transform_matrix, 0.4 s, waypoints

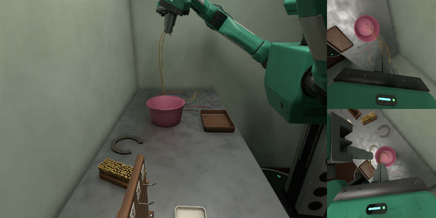R 633 11 412, 9 39 -92, 89 -44 -10, 1. L 620 63 412, 28 -31 -91, 79 -47 40, 1. Camera 527 863 420, 14 -91 -40, -99 -14 -3
right matrix: 0.439 0.894 0.092 0.633 0.811 -0.438 0.387 0.011 0.386 -0.096 -0.917 0.412; gripper: 0.001
left matrix: 0.547 0.789 0.282 0.620 0.830 -0.466 -0.307 0.063 -0.110 0.402 -0.909 0.412; gripper: 0.001

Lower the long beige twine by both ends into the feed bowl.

right matrix: 0.439 0.894 0.091 0.633 0.811 -0.438 0.387 0.011 0.386 -0.096 -0.918 0.412; gripper: 0.000
left matrix: 0.547 0.788 0.282 0.620 0.830 -0.466 -0.306 0.063 -0.110 0.402 -0.909 0.412; gripper: 0.000
